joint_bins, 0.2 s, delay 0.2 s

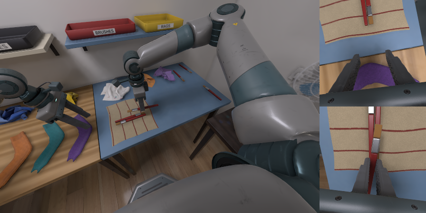R joints 108 26 -111 115 99 -72 1, 521 -87 73, 0 -1 -100, 99 -12 0, 13. L joints 85 53 -80 120 98 -79 -24, 519 184 100, 0 -34 -94, -100 0 0, 59. Torso joints 588. Base. Head -23 49. Camera 127 -29 529, 60 -25 -76, -38 -92 0

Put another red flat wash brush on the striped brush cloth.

121 115 127 122 123 132 129 19 128 128 128 128 128 128 128 117 128 128 128 128 128 128
